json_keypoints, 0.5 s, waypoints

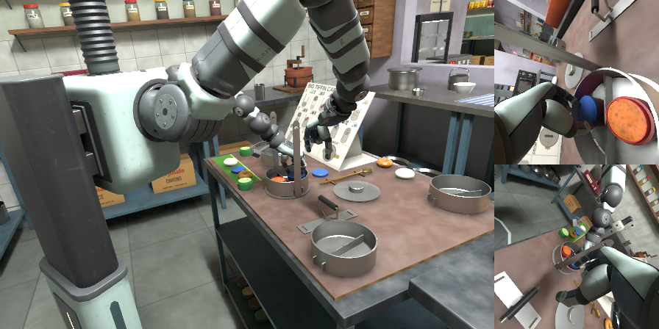R 405 -306 978, 1 1 -100, 37 93 1, 38, tips 12 4 104, 13 73 105, 6 36 62, -8 34 55. L 529 -166 847, 27 7 -96, -30 95 -2, 20, tips 12 -15 104, 13 -60 105, 5 -37 62, -8 -34 56. Base. Camera -303 -647 1268, 72 59 -37, 60 -79 -9
{"right": {"points": [403.6, -307.2, 1097.9, 394.4, -333.2, 977.7, 415.6, -279.7, 978.3], "thumb": [12.3, 4.5, 104.3], "index": [12.9, 73.2, 105.2], "middle": [5.6, 36.2, 62.3], "ring": [-8.4, 34.0, 55.0]}, "left": {"points": [496.6, -174.2, 962.3, 523.1, -146.9, 846.7, 535.2, -185.4, 847.5], "thumb": [12.0, -15.2, 104.4], "index": [12.7, -59.5, 104.6], "middle": [4.6, -36.8, 62.4], "ring": [-8.3, -33.7, 55.9]}, "base": [0.0, 0.0, 0.000]}

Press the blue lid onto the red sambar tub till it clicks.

{"right": {"points": [406.6, -307.7, 1095.9, 397.1, -333.8, 975.6, 418.5, -279.8, 976.3], "thumb": [12.3, 4.6, 104.3], "index": [12.0, 74.0, 105.2], "middle": [5.6, 36.2, 62.4], "ring": [-8.4, 34.0, 54.6]}, "left": {"points": [496.6, -174.1, 962.5, 524.9, -155.0, 847.1, 530.9, -174.1, 847.1], "thumb": [13.7, -29.3, 102.1], "index": [14.3, -49.2, 102.8], "middle": [5.2, -36.8, 59.9], "ring": [-8.3, -33.7, 53.3]}, "base": [0.2, -0.3, 0.000]}
